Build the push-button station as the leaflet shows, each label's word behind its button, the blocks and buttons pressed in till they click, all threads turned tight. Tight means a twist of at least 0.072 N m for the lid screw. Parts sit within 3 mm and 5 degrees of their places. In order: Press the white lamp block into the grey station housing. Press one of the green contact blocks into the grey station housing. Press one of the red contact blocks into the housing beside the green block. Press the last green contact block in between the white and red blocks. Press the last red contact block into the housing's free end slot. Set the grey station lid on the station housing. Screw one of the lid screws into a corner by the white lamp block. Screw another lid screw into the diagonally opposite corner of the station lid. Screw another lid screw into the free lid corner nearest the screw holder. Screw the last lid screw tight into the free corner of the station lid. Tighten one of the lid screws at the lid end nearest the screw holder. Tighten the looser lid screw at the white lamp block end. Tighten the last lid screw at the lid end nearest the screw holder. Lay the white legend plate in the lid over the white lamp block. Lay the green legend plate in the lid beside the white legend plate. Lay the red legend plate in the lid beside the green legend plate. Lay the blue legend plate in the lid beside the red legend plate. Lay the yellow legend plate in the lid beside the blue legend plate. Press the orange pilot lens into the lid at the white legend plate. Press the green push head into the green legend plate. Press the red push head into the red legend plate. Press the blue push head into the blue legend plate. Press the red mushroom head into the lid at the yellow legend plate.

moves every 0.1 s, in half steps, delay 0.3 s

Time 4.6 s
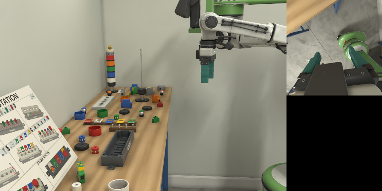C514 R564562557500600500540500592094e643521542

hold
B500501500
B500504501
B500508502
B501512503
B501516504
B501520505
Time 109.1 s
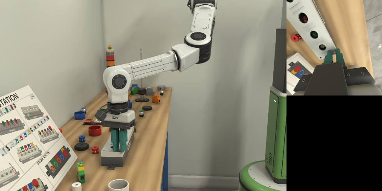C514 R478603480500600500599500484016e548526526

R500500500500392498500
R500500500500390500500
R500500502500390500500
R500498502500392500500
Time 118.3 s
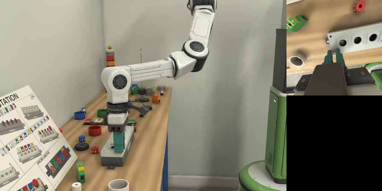C514 R478603480500600500501500600016e545533532

hold
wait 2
R500500502500546500500
R500500502500592500500
R500500500500608500500
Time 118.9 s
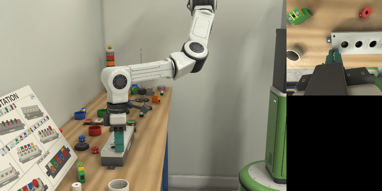C514 R478603479500600500495500600008e545534532

R500498500500608500500
R500498500498608500500
R500498500498610500500
R500498500500610500500
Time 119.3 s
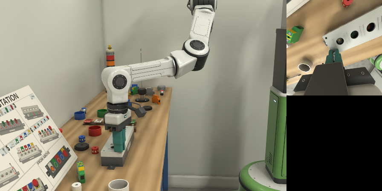C514 R478603480500600500563500577008e546530529

R500498500500608500500
R500498500500608500500
R500498500500610500500
R500498500500610500500
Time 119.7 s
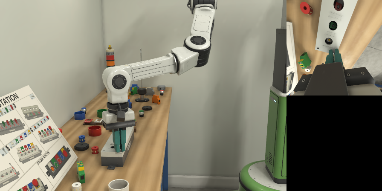C514 R478603480500600500599500516008e548527527

R500498500500608500500
R498498500500608500500
R498498500500610500500e498488496
R498498500500610500500
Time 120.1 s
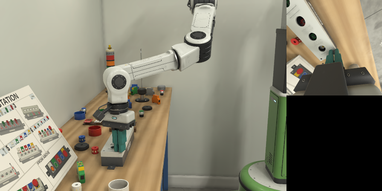C514 R478603480500600500579500439008e548523524

R498498500500608500500
R498498500500608500500
R498498502500610500500
R498498502500610500500
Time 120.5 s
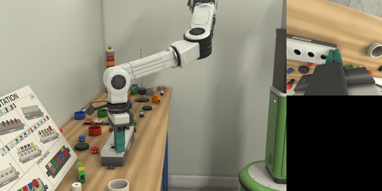C514 R478603479500600500500500400008e548519523

R498498502502610500500
R498498502502610500500
R498498502502608500500
R500498502500608500500e500494496
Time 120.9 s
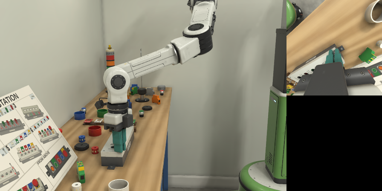C514 R478603479500600500434500425008e547516522

R500498502500610500500
R500498502500610500500
R500498502502610500500
R500498502502610500500
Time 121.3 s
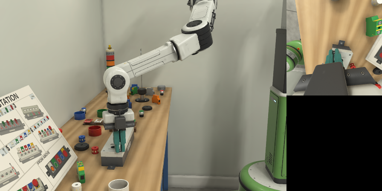C514 R478603479500600500400500496008e547514521

R500498502500602500510
R500498502500570500508
R500498502500536500500
R500498502500514500500
